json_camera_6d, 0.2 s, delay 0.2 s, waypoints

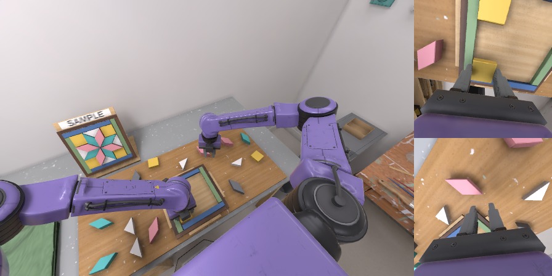R 12 77 755, 0 64 77, 100 4 -3, 27. L -90 292 606, -1 64 77, 87 -37 31, 48. Base. Camera 718, 0 -64 -77
{"right": {"position": [0.012, 0.077, 0.755], "rotation": [0.051, -0.771, 0.635, 0.999, 0.038, -0.034], "gripper": 0.027}, "left": {"position": [-0.090, 0.292, 0.606], "rotation": [-0.485, -0.675, 0.555, 0.874, -0.371, 0.314], "gripper": 0.048}, "base": [0.000, 0.000, 0.000]}

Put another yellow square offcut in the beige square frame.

{"right": {"position": [0.012, 0.077, 0.755], "rotation": [0.048, -0.770, 0.636, 0.999, 0.037, -0.031], "gripper": 0.027}, "left": {"position": [-0.090, 0.295, 0.606], "rotation": [-0.485, -0.674, 0.557, 0.874, -0.370, 0.314], "gripper": 0.038}, "base": [0.000, 0.000, 0.000]}
